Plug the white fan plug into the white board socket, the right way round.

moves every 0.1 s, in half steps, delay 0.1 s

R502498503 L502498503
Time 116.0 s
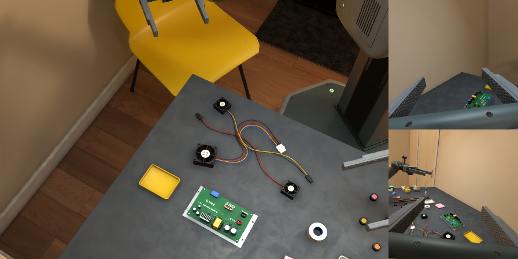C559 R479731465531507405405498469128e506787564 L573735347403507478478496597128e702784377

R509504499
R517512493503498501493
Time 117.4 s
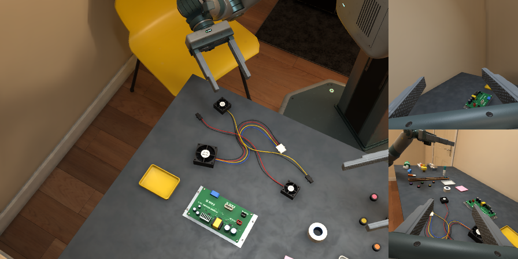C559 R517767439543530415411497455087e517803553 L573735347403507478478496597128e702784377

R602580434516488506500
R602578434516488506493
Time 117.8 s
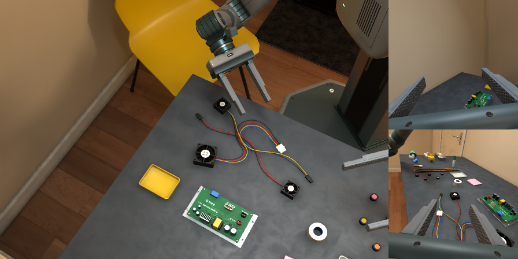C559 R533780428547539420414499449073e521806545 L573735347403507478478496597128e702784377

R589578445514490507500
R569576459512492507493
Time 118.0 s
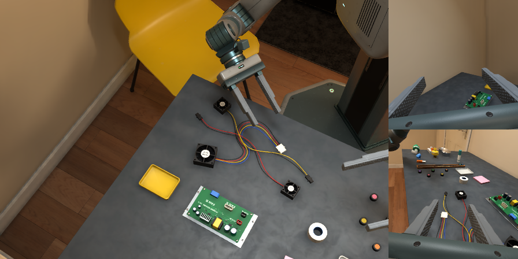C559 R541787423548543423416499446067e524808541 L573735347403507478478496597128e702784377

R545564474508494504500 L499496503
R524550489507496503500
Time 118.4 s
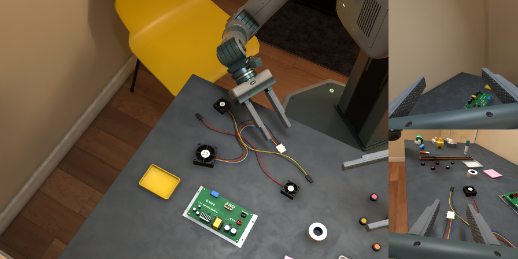C559 R547796419550547427417500444060e527810539 L573735347403507478478496597128e702784376

hold
hold
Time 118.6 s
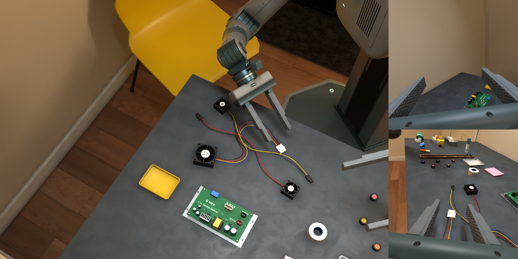C559 R547797419550547427417500444060e527810539 L573735347403507478478496597128e702784376

hold
hold
hold
R501496504
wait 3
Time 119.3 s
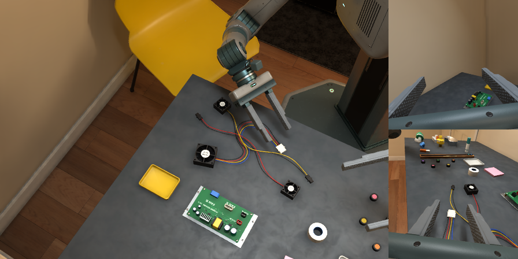C559 R547796419550547427417500444060e527810539 L573735347403507478478496597128e702784376

R502502503498500501470
R504510499
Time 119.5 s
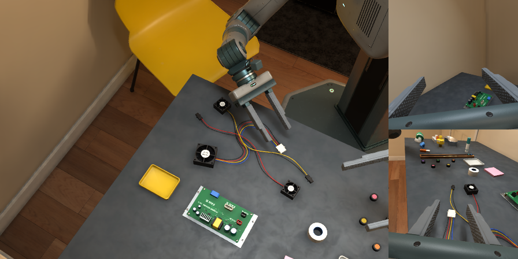C559 R547796419549547427417500444048e527810539 L573735347403507478478496597128e702784376

R507524496
R509534492
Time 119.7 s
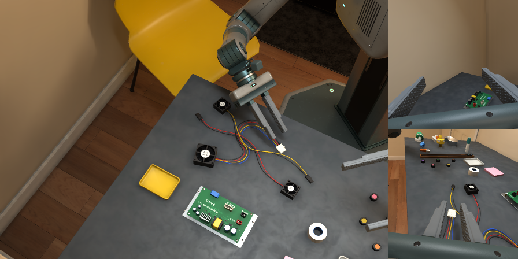C559 R547798419549547427417500444030e528811539 L573735347403507478478496597128e702784376

R509542489500502500500
R511544488
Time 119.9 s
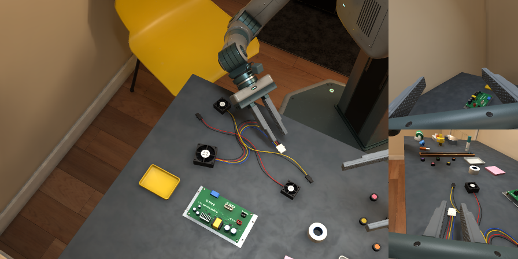C559 R548801418549547427417500444030e529812539 L573735347403507478478496597128e702784376

R509540489
R507530493e521516495
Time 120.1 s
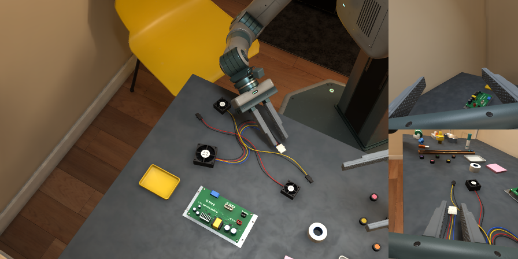C559 R548805417549547426417500445030e531814539 L573735347403507478478496597128e702784376

R505520497
R502512499
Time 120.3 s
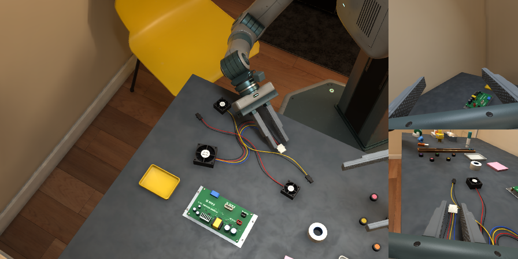C559 R549807416549547426417500445030e533815539 L573735347403507478478496597128e702784376

R501506502
R501502502
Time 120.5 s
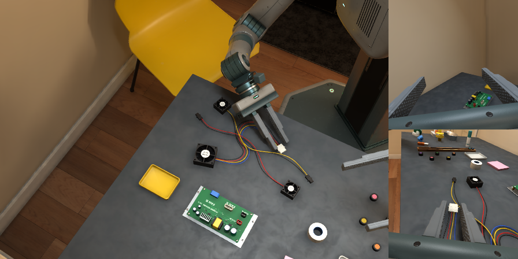C559 R549808416549547426417500445030e533815539 L573735347403507478478496597128e702784376

hold
hold
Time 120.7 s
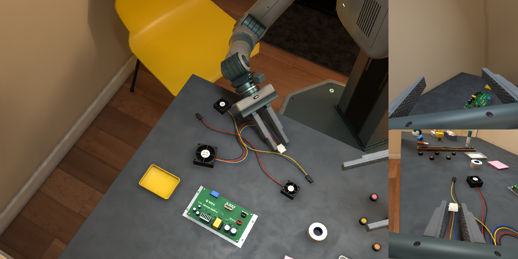C559 R549808416549547426417500445030e533816539 L573735347403507478478496597128e702784376

hold
R501498502499500498470
hold
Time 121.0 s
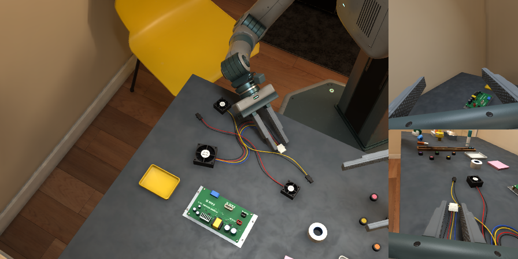C559 R549808416549547426417500445028e533816539 L573735347403507478478496597128e702784376

hold
hold
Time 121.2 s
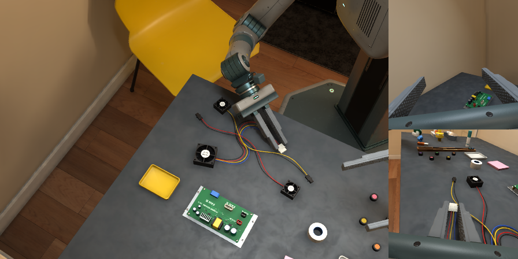C559 R549808416549546426417500445020e533816539 L573735347403507478478496597128e702784376

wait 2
R501490502501504502500
R501480502504508502500
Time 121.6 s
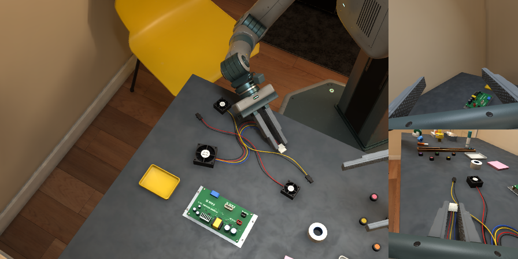C559 R549808416549546426417500445020e533816539 L573735347403507478478496597128e702784376

R499464498510516501500
R494452494514524500500
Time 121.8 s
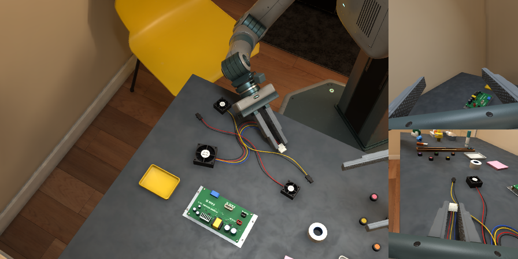C559 R549806416547548426415500447020e533815539 L573735347403507478478496597128e702784376

R485452481519530499500
R470458467520536501500
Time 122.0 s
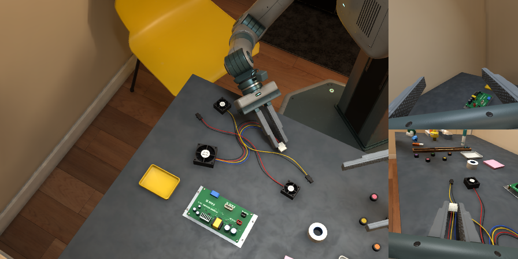C559 R548803415542551425412503453020e531813536 L573735347403507478478496597128e702784376

R457468450523540502500 L502498503
R446478438526544502500
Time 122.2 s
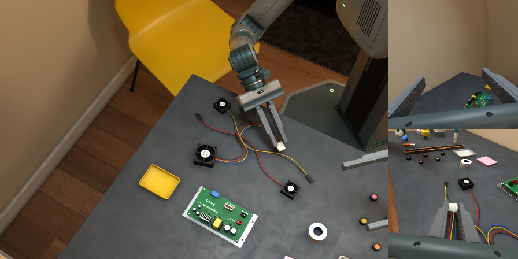C559 R546800412535555424408505462020e529810531 L573735347403507478478496597128e702784376

R440484432526544502500
R436486430526544502500
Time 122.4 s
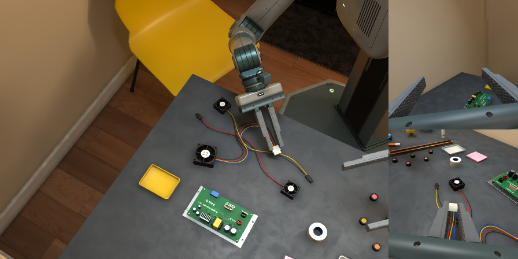C559 R542798407526561425404507473020e528806524 L573735347403507478478496597128e702784376

R436488430524544503500e498446405
R435490428524546503500
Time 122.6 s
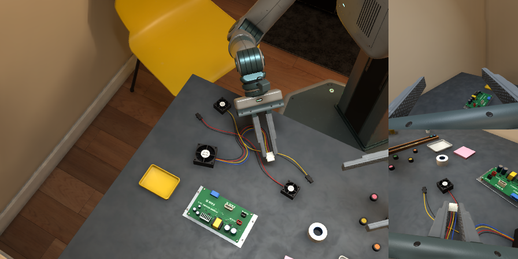C559 R536798401517566427402509485020e527802517 L573735347403507478478496597128e702784376

R435492428526546502500e498430405
R435492428526546502500e482410413
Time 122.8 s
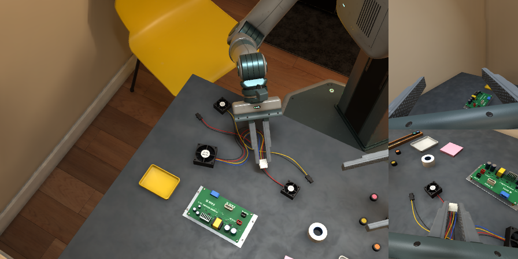C559 R531797395508571430400509498020e527797510 L573735347403507478478496597128e702784376

R435494428526544502500e470388419
R436496430526544502500e468374423
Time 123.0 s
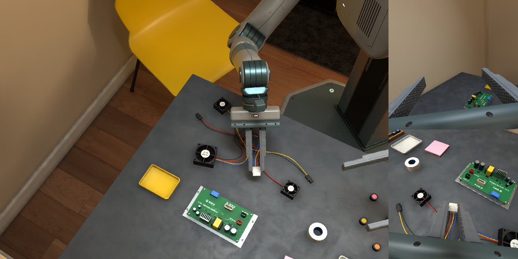C559 R526797389499576435401508511020e525789503 L573735347403507478478496597128e702784376

R436496430524544503500e475364420
R438498433523544502500e489362416
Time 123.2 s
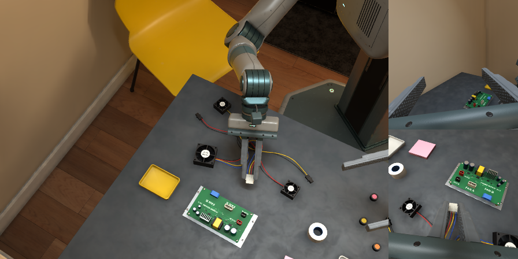C559 R521797383492581441403507523020e523778497 L573735347403507478478496597128e702784376

R447502446523542502500e504374420
R459508460520538501500e515394429
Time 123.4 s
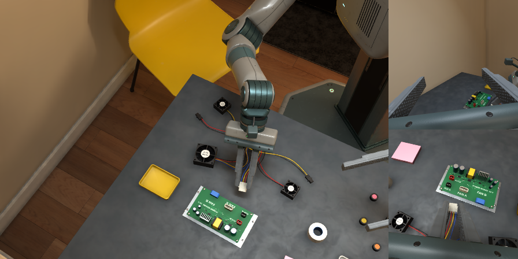C559 R517797377485584448406504534020e523768490 L573735347403507478478496597128e702784376

R474510479516530502500e518424447
R487510492511520502500e515452466
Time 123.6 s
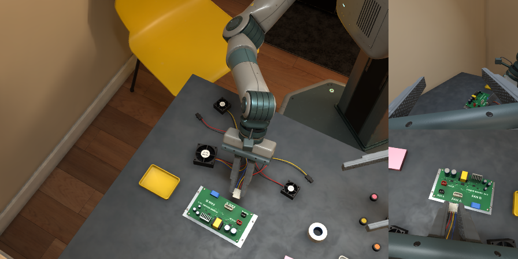C559 R514798374480587455410502544020e524761485 L573735346403507478478496597128e702784376

R494506499506512501500e509474482
hold
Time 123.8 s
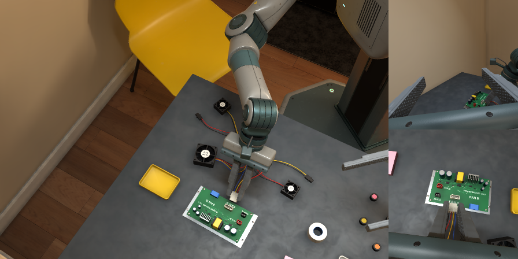C559 R512799373477588459413500549020e525758484 L573735347403507478478496597128e702784376

hold
hold
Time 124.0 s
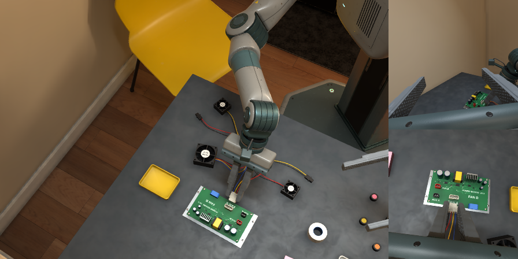C559 R512799373476588460414500550020e525758484 L573735347403507478478496597128e702784376

hold
hold
R500498500500500500508
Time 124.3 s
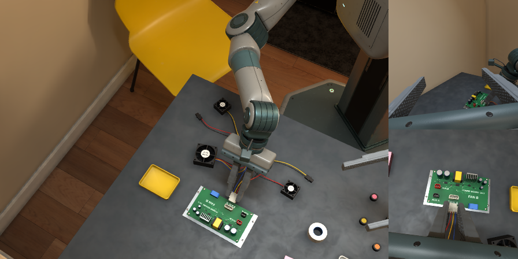C559 R512799373476589460414500551020e525758484 L573735347403507478478496597128e702784376

R499500498e502490496
R498504494e502480492
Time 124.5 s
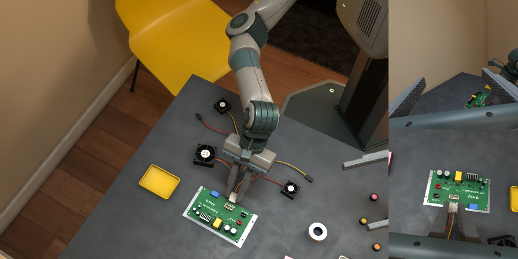C559 R512799373476589460414500551021e525757483 L573735347403507478478496597128e702784376

R494506492e503480491
R493506490498502501500e507486488
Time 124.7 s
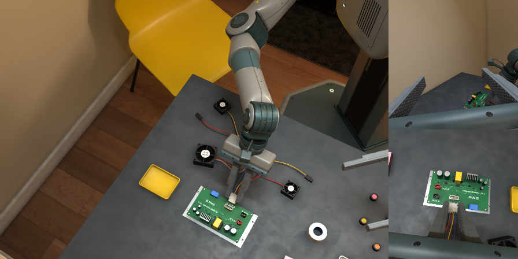C559 R512800372476589460414500551021e525756483 L573735347403507478478496597128e702784376

R493502490
R493496490495502503500
